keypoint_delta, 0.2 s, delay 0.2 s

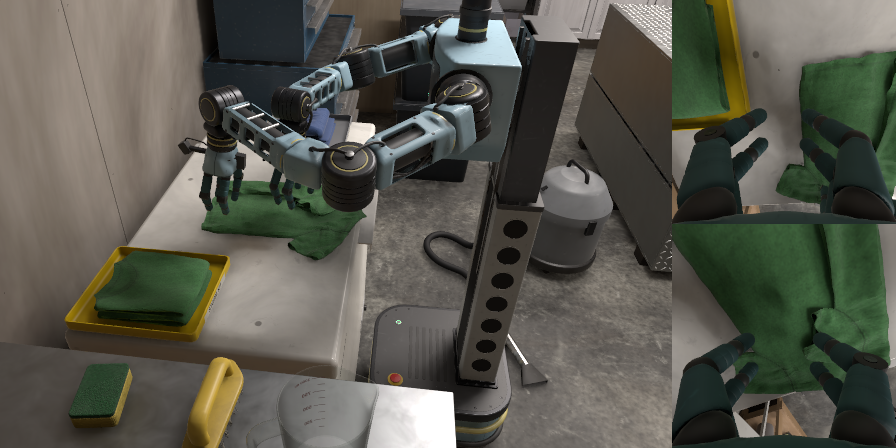R -89 682 1062, 0 100 0, 53 0 85, 60, tips 19 -38 131, 19 38 131, -19 38 131, -19 -38 131. L -239 644 975, -12 99 1, 21 1 98, 35, tips 19 26 131, 19 -25 131, -19 -26 131, -19 26 131. Base. Camera 764, 1 59 81, 100 -1 0

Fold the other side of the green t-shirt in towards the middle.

R500471510503500493497500507t500500500i500500500m500500500r500500500 L502500485506500504502499496t500500500i500499500m500500500r500500500
